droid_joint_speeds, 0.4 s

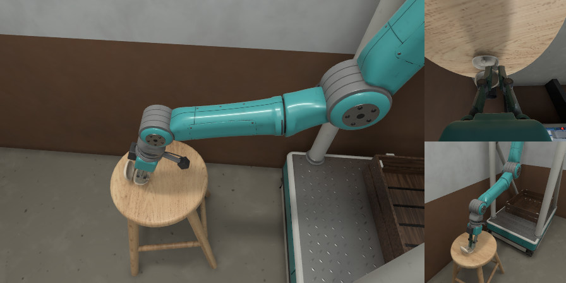R joints -3 11 69 -1 -60 2, 888 27 502, 34 1 -94, -1 100 0, 12. Camera 657 425 1215, 5 -60 -80, -100 -9 0

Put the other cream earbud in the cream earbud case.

[0.03, 0.10, -0.16, 0.01, 0.06, -0.03, 0.91]
